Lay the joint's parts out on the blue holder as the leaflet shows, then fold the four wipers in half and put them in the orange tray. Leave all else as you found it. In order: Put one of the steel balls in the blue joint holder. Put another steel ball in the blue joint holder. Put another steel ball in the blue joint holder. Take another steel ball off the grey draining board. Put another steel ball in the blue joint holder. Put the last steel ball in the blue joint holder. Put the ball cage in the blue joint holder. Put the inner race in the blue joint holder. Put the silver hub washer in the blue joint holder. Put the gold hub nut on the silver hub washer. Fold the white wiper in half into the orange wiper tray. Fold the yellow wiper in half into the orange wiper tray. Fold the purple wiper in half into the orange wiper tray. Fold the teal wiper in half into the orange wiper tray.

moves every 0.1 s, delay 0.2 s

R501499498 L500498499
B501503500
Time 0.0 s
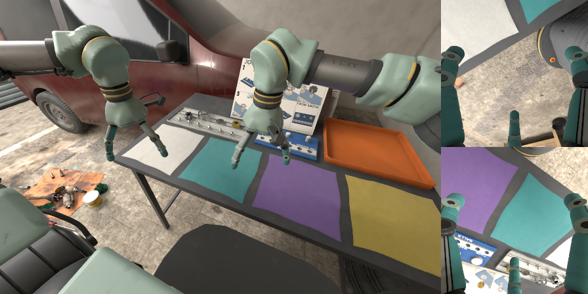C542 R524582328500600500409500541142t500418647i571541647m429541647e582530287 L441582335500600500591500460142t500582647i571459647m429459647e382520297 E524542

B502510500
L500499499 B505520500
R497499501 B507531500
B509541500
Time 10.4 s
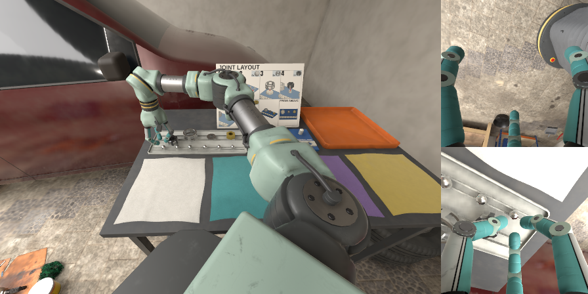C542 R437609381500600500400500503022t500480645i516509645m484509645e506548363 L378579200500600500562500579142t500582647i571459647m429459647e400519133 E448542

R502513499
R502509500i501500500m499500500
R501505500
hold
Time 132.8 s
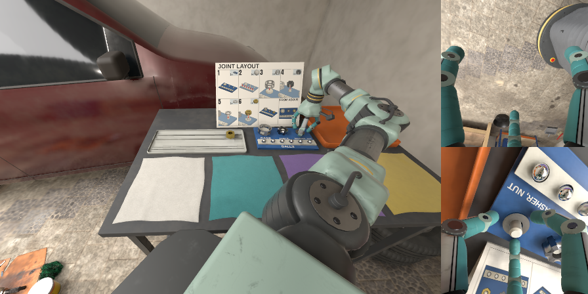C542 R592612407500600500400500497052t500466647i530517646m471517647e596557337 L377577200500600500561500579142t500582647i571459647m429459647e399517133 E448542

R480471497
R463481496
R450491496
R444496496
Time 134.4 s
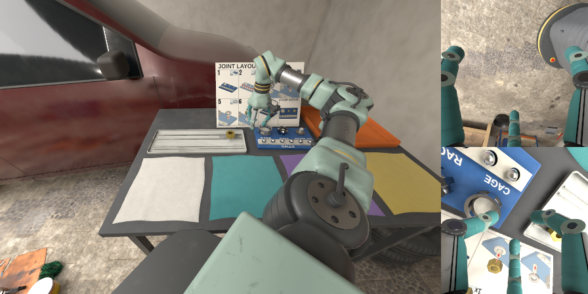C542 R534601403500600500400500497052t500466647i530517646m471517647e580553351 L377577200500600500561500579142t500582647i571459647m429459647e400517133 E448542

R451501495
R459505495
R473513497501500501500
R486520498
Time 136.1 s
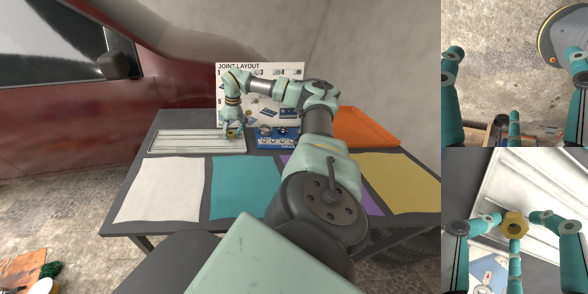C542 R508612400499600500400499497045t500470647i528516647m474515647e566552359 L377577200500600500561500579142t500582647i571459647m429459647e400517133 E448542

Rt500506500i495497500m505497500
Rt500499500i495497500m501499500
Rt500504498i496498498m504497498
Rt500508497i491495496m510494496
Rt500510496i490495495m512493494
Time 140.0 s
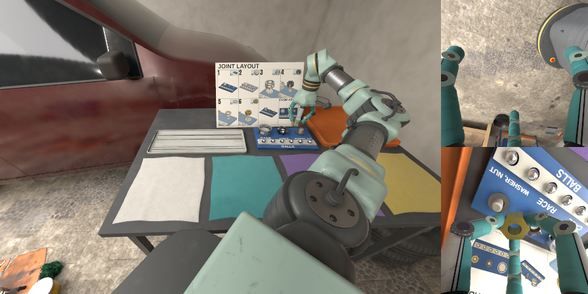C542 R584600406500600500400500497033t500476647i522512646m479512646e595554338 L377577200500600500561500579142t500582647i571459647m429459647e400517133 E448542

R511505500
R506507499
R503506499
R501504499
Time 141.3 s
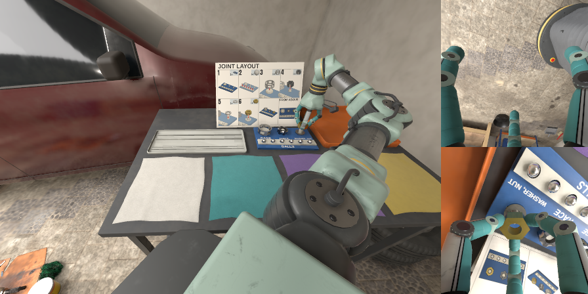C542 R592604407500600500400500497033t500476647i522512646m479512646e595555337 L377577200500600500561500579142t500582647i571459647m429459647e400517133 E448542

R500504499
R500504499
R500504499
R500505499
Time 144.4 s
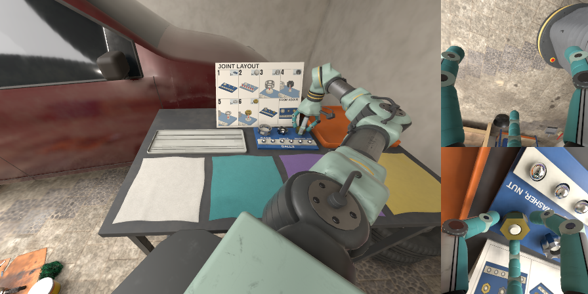C542 R592611407500600500400500497050t500467647i528517647m472516647e596557337 L377577200500600500561500579142t500582647i571459647m429459647e400517133 E448542

R500471499
R498463497
R490464490
R480469482500499500500
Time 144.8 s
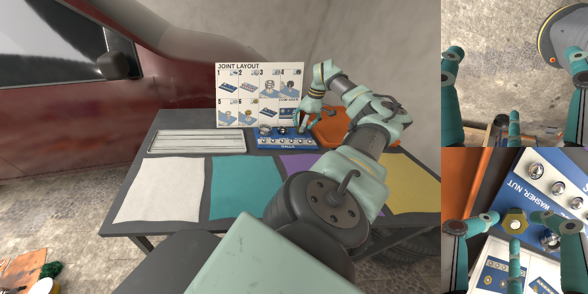C542 R592606407500600500400500497050t500467647i528517647m472516647e596555337 L377577200500600500561500579142t500582647i571459647m429459647e399517133 E448542

R470478473500497500500
R462485467500497500500
R458490463499496500500
R456492462499496500500
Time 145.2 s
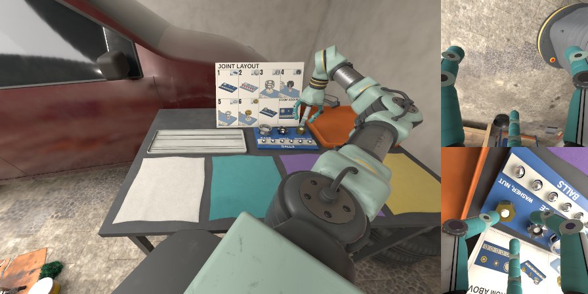C542 R586596402500600501400500496050t500467647i528517647m472516647e598552334 L377577200500600500561500579142t500582647i571459647m429459647e400517133 E448542

R456493461499496500500e509499487
R456493461500496501500e506496491
R456493461500497501500e504496494
R456493461499496501500e501500499
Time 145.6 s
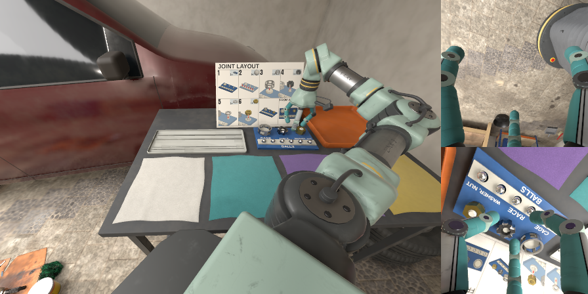C542 R572593391501600500400501492050t500467647i528517647m472516647e602552330 L377577200500600500561500579142t500582647i571459647m429459647e400517133 E448542

R456493461499496501500e498503503
R457493462499496500500e495505508
R457493462500496500500
R457493462500496500500
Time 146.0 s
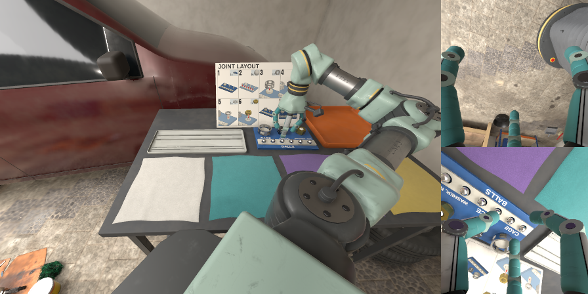C542 R557592378501600500401501488050t500467647i528517647m472516647e603552328 L377577200500600500561500579142t500582647i571459647m429459647e400517134 E448542

R456492462500496501500
R457493462499497501500
R460493465499497501500
R464494468499497500500
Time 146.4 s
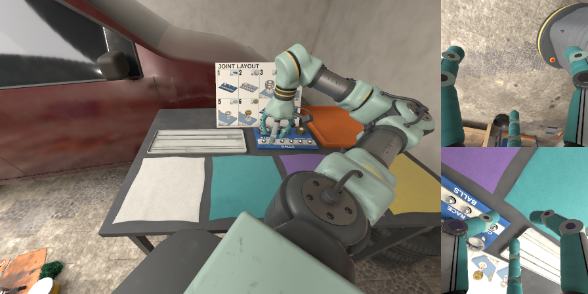C542 R545590367501600501401501484050t500467647i528517647m472516647e600553332 L377577200500600500561500579142t500582647i571459647m429459647e400517133 E448542

R471494474
R478496480500498500500
R487497487
hold
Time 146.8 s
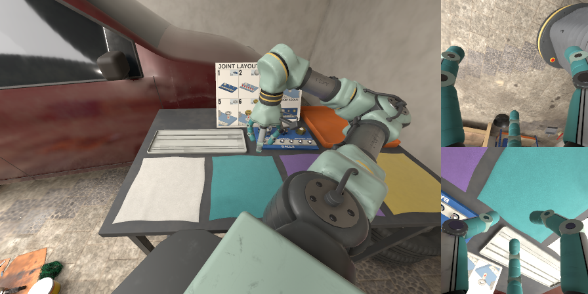C542 R532588355501600500402501480050t500467647i528517647m472516647e594553339 L377577200500600500561500579142t500582647i571459647m429459647e400517133 E448542

hold
hold
hold
hold
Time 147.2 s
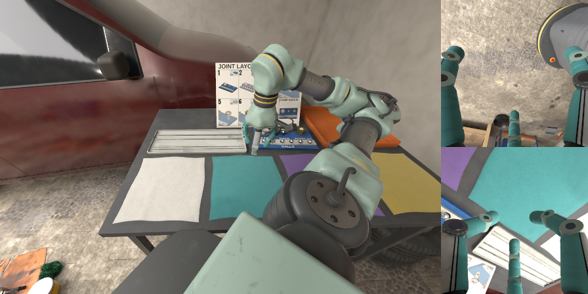C542 R527587351501600500402501479050t500467647i528517647m472516647e592553342 L377577200500600500561500579142t500582647i571459647m429459647e400517133 E448542

hold
R501499500
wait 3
R500499499
hold
R499499500 B500500498
R498499500500499500500 B500500497
R496499500 B500500496
R495499500500498500500 B500500495
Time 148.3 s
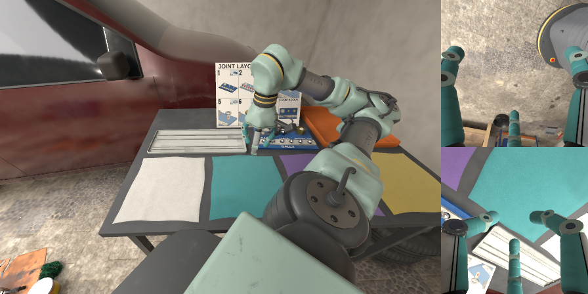C542 R527587351501600500402501479050t500467647i528517647m472516647e592553342 L377577200500600500561500579142t500582647i571459647m429459647e400517134 E448542

R494499500 B500500494
R493499501500498501500 B500500493
R492499501500498501500 B500500492
R490499501500498500500 B500500490
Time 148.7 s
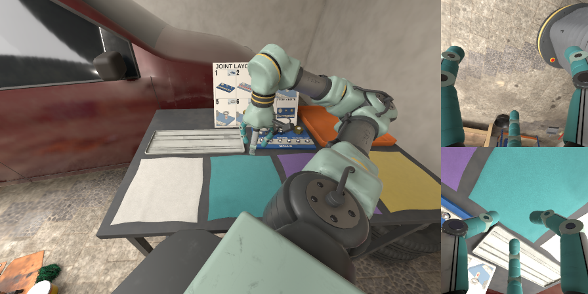C542 R525587352501600500403501478050t500467647i528517647m472516647e590553343 L377577200500600500561500579142t500582647i571459647m429459647e400517134 E448542

R489499501500497500500 B500500489
R488499501500497500500 B500500489
R487499502500497500500 B500500488
R486498502500497500500 B500500486
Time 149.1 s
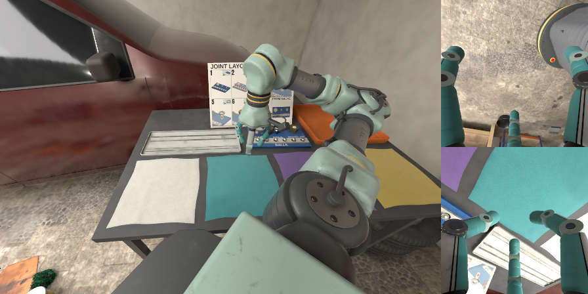C542 R522588352500600500403500475050t500467647i528517647m472516647e588552345 L377577200500600500561500579142t500582647i571459647m429459647e399517134 E448542

R485498501500496500500 B500500485
R483499501500496500500 B500500485
R482499501500496500500 B500500484
R481499501500496500500 B500500483
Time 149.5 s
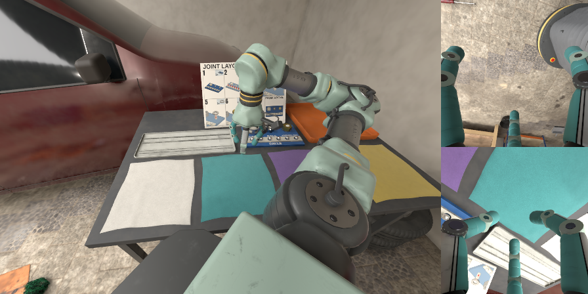C542 R518587353501600500404500472050t500467647i528517647m472516647e584551348 L377577201500600500561500579142t500582647i571459647m429459647e399517134 E448542

R480499501500495501500 B500500482
R480499501500495501500 B500500481
R479499500500495500500 B500500480
R478498500500495500500 B500500480
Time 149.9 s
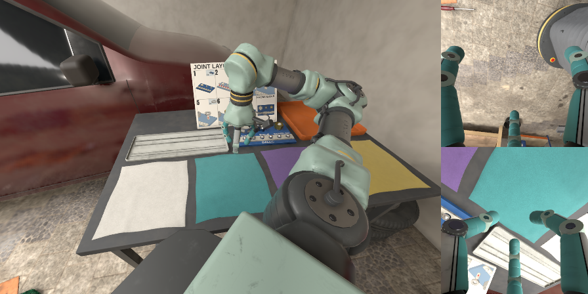C542 R515587353501600500406500467050t500467647i528517647m472516647e581550352 L380577201500600500561500579142t500582647i571459647m429459647e402517134 E448542

R477498499500495500500 B500500479
R476499499500494500500e476493511 B500500478
R475499499501494500500e476494512 B500500478
R475499499501494501500 B500500478
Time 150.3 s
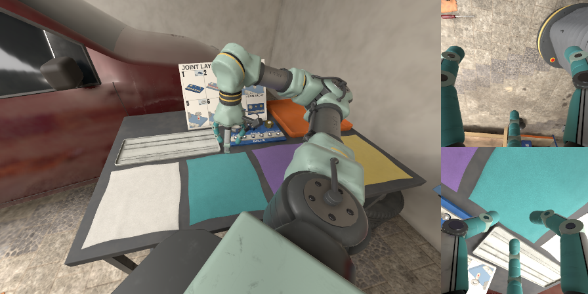C542 R508587353501600499408500462050t500467647i528517647m472516647e574549356 L380577201500600500562500579142t500582647i571459647m429459647e402517134 E448542

R474498498500494501500 B500500477
R474499498500494500500 B500500476
R473499497500494500500 B500500476
R473499496500494500500 B500500475
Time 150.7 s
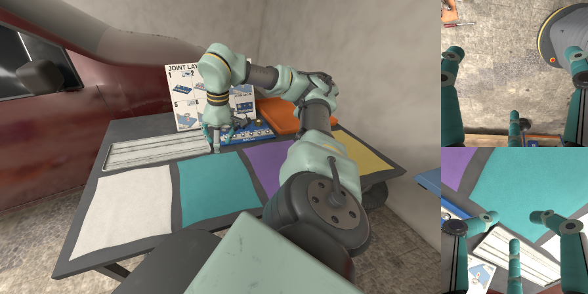C542 R499587351500600500410500457050t500467647i528517647m472516647e566548356 L377577200500600500563500578142t500582647i571459647m429459647e398517133 E448542

R472499496500494500500 B500500475
R472499495500493501500 B500500475
R472499495500493501500 B500500475
R472498494500493501500 B500500474
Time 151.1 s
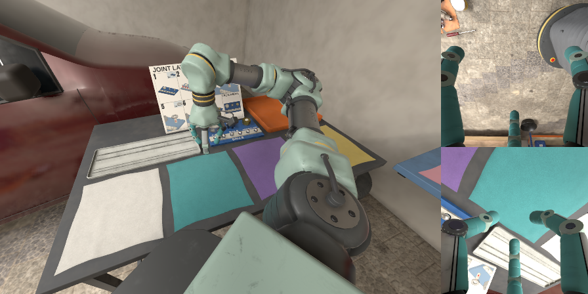C542 R492586354501600500414500449050t500467647i528517647m472516647e558546365 L382576202500600500561500579142t500582647i571459647m429459647e405516135 E448542

R472498494500493500500 B500500474
R472499493500494500500 B500500474
R472499493500494500500 B500500474
R473499492500494500500 B500500474
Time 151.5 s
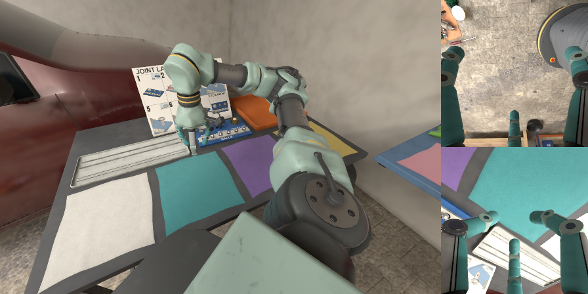C542 R480589353500600500418500443050t500467647i528517647m472516647e546548367 L379579204500600500562500579142t500582647i571459647m429459647e402519137 E448542

R473499491500493500500 B500500475
R473499491500493500500 B500500475
R473499490500493501500 B500500475
R474499490500493501500 B500500475
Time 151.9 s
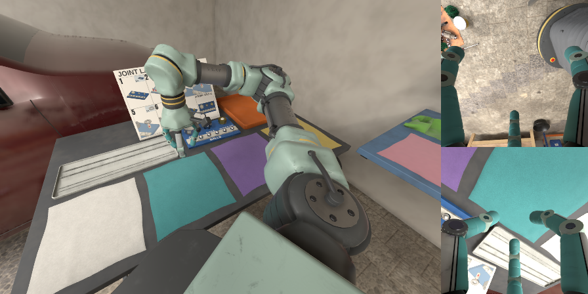C542 R468590349501600499422500437050t500467647i528517647m472516647e534548366 L376580202500600500562500578142t500582647i571459647m429459647e398519135 E448542

R474499490500493501500 B500500475
R475499490500494500500 B500500475
R475499489500494500500 B500500476
R476499489501494500500 B500500476
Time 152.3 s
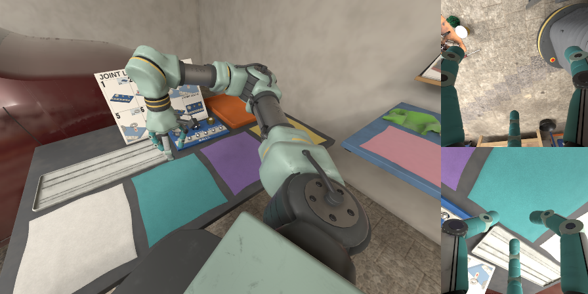C542 R459586345500600500426500432050t500467647i528517647m472516647e525543364 L374576201500600500563500578142t500582647i571459647m429459647e395516135 E448542

R476498488501494501500 B500500477
R477498488500494501500 B500500477
R478499488500494500500 B500500478
R480499488500494500500 B500500478
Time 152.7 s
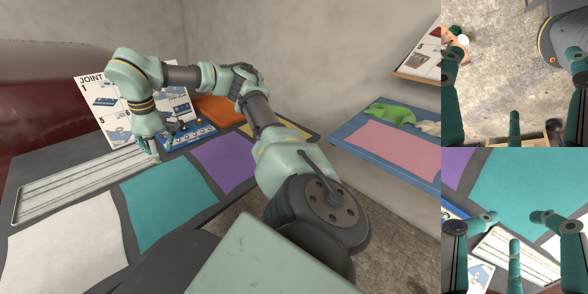C543 R450591336501600500432501426050t500467647i528517647m472516647e515547358 L376581194500600500562500579142t500582647i571459647m429459647e398520128 E448542

R480499489500495500500 B500500479
R481499489500495500500 B500500480
R482499489500495500500 B500500481
R483499488500495500500 B500500481
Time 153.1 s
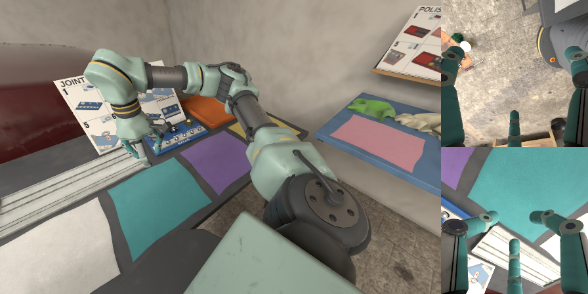C543 R444589335501600500438501422050t500467647i528517647m472516647e508544360 L379579198500600500562500579142t500582647i571459647m429459647e401518131 E448542

R484499489500495501500 B500500482
R485499489500495501500 B500500483
R485499490500496501500 B500500484
R486499490500496500500 B500500485
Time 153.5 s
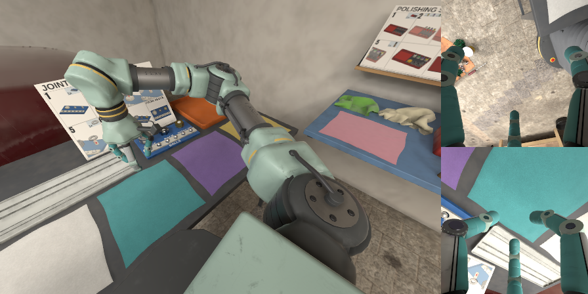C542 R439588331501600500442501418050t500467647i528517647m472516647e502542358 L379578198500600500562500579142t500582647i571459647m429459647e401517131 E448542

R487499490500496500500 B500500486
R489498491 B500500487
R490498491500497500500 B500500487
R491499492500497500500 B500500488
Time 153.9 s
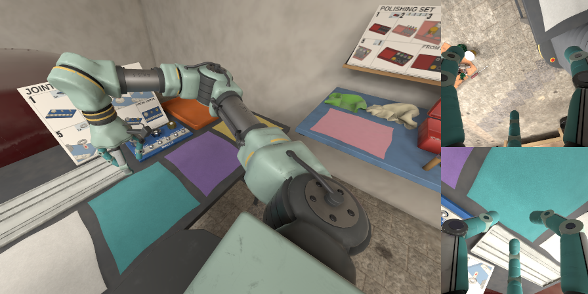C542 R433588328501600500447500415050t500467647i528517647m472516647e496542356 L379578197500600500561500579142t500582647i571459647m429459647e402517131 E448542

R491499493500497500500 B500500490
R492499494500497501500 B500500491
R494499494 B500500492
R495499495500498501500 B500500493
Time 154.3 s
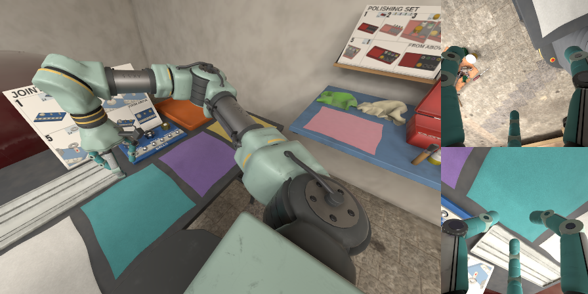C542 R429588325501600500450501413050t500467647i528517647m472516647e492541354 L379578198500600500561500579142t500582647i571459647m429459647e402517131 E448542

R496499496 B500500494
R497498497500499500500 B500500495
R498499497500499500500 B500500496
R499499498
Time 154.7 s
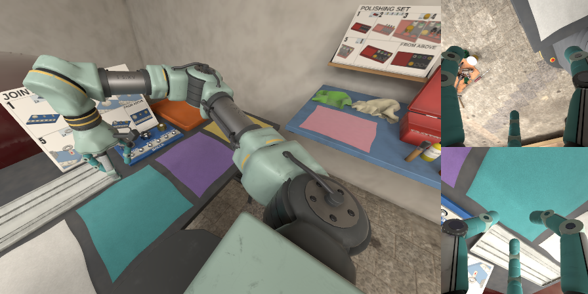C542 R427588323500600500452500412050t500467647i528517647m472516647e489541353 L379578197500600500561500579142t500582647i571459647m429459647e402517131 E448542

R500499498 B500500499
hold
hold
R501499500
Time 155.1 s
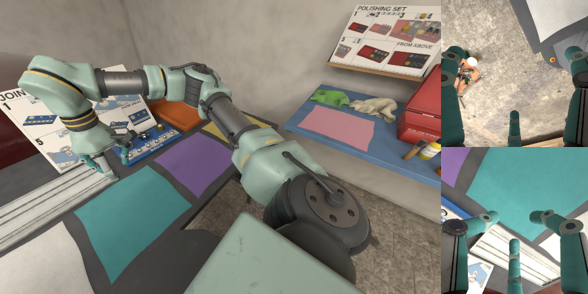C541 R424587326500600500453500412050t500467647i528517647m472516647e487541356 L378577201500600500561500579142t500582647i571459647m429459647e401517134 E448542

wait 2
E506500
E527502
E558506
E592509
E619512
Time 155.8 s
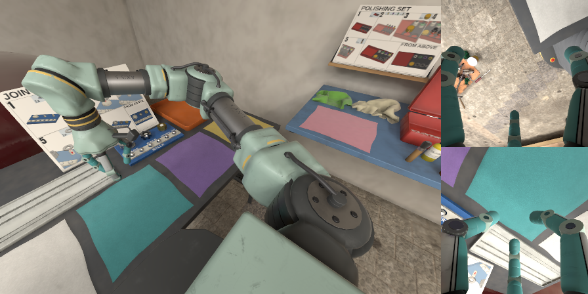C542 R427588323500600500452500412050t500467647i528517647m472516647e489541352 L379578199500600500562500578142t500582647i571459647m429459647e401517132 E450542

E633513
E632513
E614511
E584508
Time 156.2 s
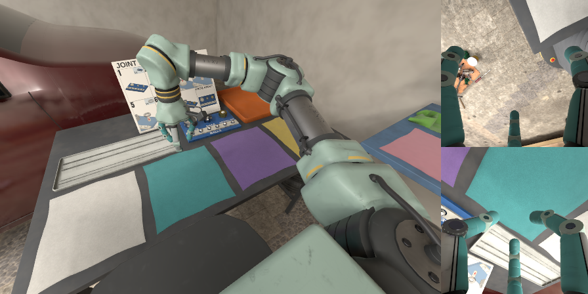C544 R466586346500600500422500438050t500467647i528517647m472516647e535539349 L373576251500600500588500548142t500582647i571459647m429459647e367515180 E475545

hold
hold
hold
hold
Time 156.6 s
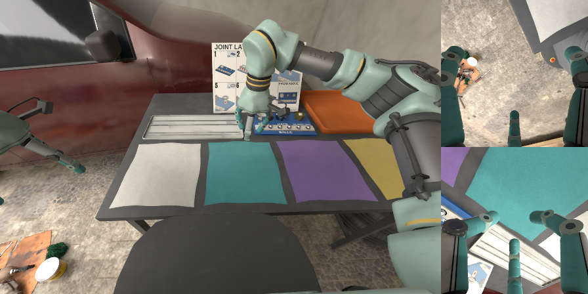C547 R525586350500600500403500478050t500467647i528517647m472516647e588539323 L400576303500600500600500506142t500582647i571459647m429459647e365515242 E499547

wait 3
R498500498t500497500i503501500m497502500 L503500501500498500500t500493500i494503500m506503500
R494501496500501500500 L505502503500496500500t500488500i489506500m511506500
R489502495i502501500 L507504505500493500500t500489500i490506500m510506500
R485503495500502500500 L509506507500491500500t500491500i491506500m509506500
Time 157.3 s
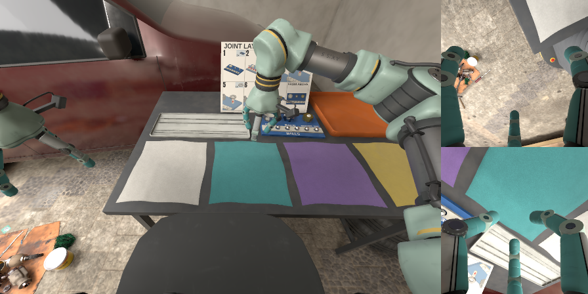C547 R530586349500600500402500482050t500467647i529517647m471516647e592539319 L404576308500600500600500501142t500582647i571459647m429459647e365515249 E500547

R480504494500502500500 L512508510500488500500t500494500i491506500m509506500
R477505492500503500500 L515509512500486500500t500495500i490506500m510506500
R473506491500503500500 L516511514500484500500t500495500i490505500m510505500
R471507491500503501500 L517511514501484500500t500493500i490505500m510505500
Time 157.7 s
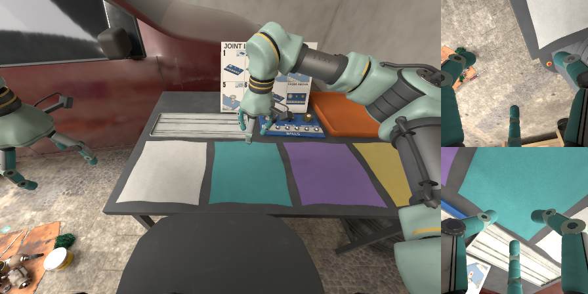C547 R525587347501600500401501484056t500464647i531518647m469518647e589540320 L406578311500600500599500511116t500567647i557468647m443468647e367514252 E500547

R469507491500503501500 L517512515501483500500t500492500i490505500m510505500
R468508490500503501500 L517512514501483500500t500492500i490506500m510506500
R467507490501503500500 L517512515500483500500t500492500i490506500m510506500
R467508490501504500500 L517512515500484500500t500492500i490506500m510506500
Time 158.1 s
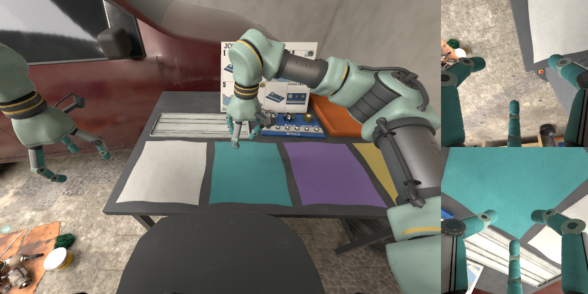C547 R516590345500600500401500488056t500464647i531518647m469518647e581543323 L411582316500600500596500529093t500559647i545474647m455474647e370512260 E500547

R468508490500504500500 L517512515501484500500t500491500i496503500m504503500
R468508490500504500500 L518512514501483500500t500490500i495503500m505503500
R468507490500503501500 L518512514501483500500t500488500
R468507490500503501500 L517511515500483500500t500497499i495503499m505503499e512504526
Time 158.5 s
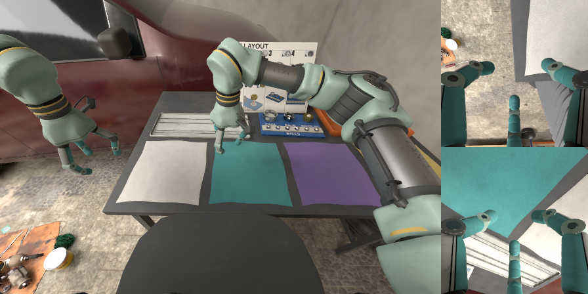C547 R504593342501600500400501492056t500464647i531518647m469518647e572545325 L417587321500600499588500547070t500549647i534480647m466480647e374510268 E500547

R468507490500503501500 L517511515500483500500t500489497i484509495m516509495
R468508490500504500500 L517512515500483500500t500497499i497501499m503501499
R470508490 L517512515501483500500t500489498i491505497m509505497
R472508491500503500500 L517512514501483500500t500501501i508496502m492496502
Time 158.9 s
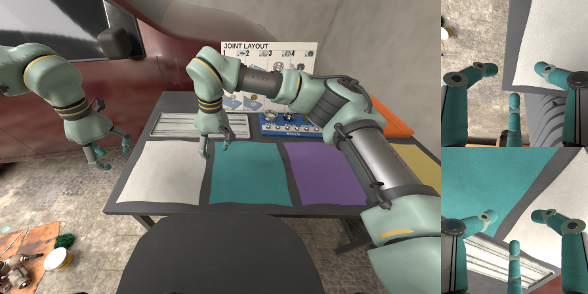C547 R494595339500600500400500495056t500464647i531518647m469518647e562548326 L422591326500600499577501563054t500539646i528484646m472484646e378511276 E500547

R476509492501503500500 L517511514501484500500i507496502m493496502
R480510494 L516511513500484500500
R485513495 L515512512500486500500
R490515497500501501500 L513514509500488500500
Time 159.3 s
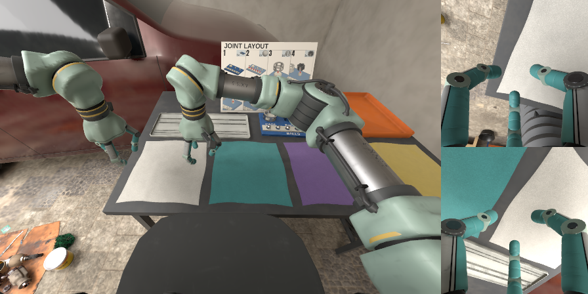C547 R484598336500600500400500499056t500464647i531518647m469518647e552550326 L427596331500600500563500577050t500535646i528484646m472484646e382512283 E500547

R494517498 L511517506501492500500
R496517498 L509520503
R497515498 L507521501
R497513499 L506520499
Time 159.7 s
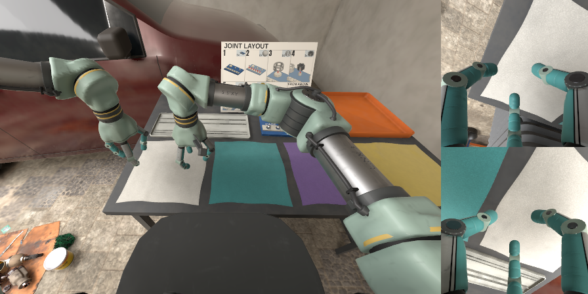C547 R479603335500600500400500501056t500464647i531518647m469518647e548554326 L431600335500600499552501585056t500536646i531482647m469482647e386513290 E500547

R498512499 L505517499
R499510499 L504515499
R499507499 L503511499
R500505499 L503508499
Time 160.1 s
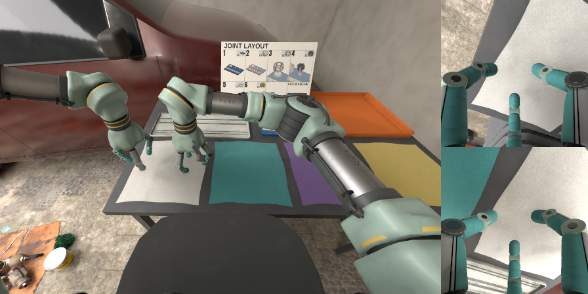C547 R478609335500600500400500501056t500464647i531518647m469518647e547558326 L434608336500600500550500586056t500536646i531482647m469482647e388516293 E500547

R500503499 L502504499e499509504
Le499507503
hold
hold
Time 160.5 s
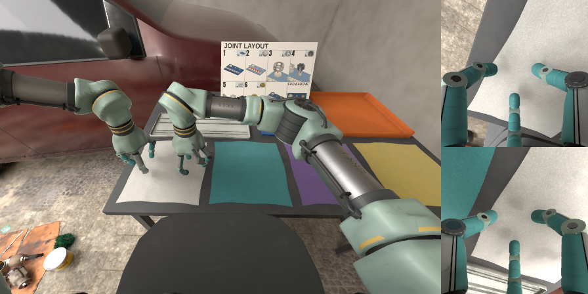C547 R477611335500600500400500501056t500464647i531518647m469518647e547559326 L434611336500600500550500586056t500536646i531482647m469482647e388518295 E500547

hold
hold
hold
R502498499 L501497498
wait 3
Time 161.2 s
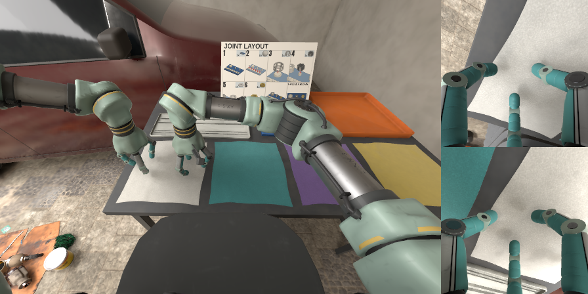C547 R477612335500600500400500501056t500464647i531518647m469518647e547560326 L434612336500600500550500586056t500536646i531482647m469482647e388519295 E500547

hold
R501500499 L501500499
R501502499 L501501499
R501503499 L501503499
R501504499 L501504500
